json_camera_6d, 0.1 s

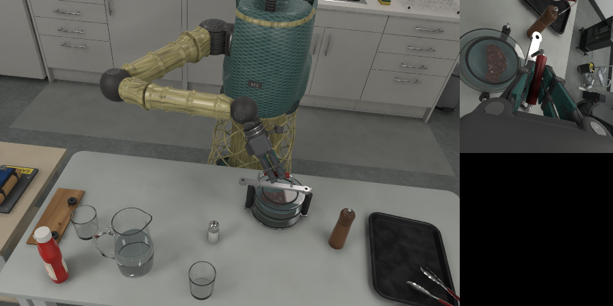R 149 68 1212, 46 86 23, -8 30 -95, 17. Base. Camera 1071, 7 -76 -65
{"arm": {"position": [0.149, 0.068, 1.212], "rotation": [0.885, -0.416, -0.206, -0.082, 0.297, -0.951], "gripper": 0.017}, "base": [0.000, 0.000, 0.000]}

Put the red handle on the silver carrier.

{"arm": {"position": [0.163, 0.060, 1.239], "rotation": [0.885, -0.420, -0.203, -0.077, 0.298, -0.951], "gripper": 0.000}, "base": [0.000, 0.000, 0.000]}
